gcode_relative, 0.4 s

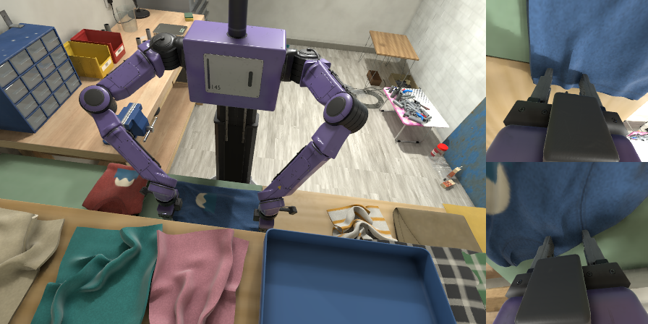R 471 -177 795, 0 0 -100, 100 0 0, 57. L 475 176 795, 0 0 -100, -100 0 0, 54. Base. Camera 913 91 1686, -65 -2 -76, -11 99 6

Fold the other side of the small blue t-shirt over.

T1 G91 G1 X-3.4 Y-0.2 Z0.1 A0.0 B0.0 C0.0 S48.0
T2 G91 G1 X-3.1 Y0.4 Z-1.2 A-0.2 B0.1 C0.0 S41.9
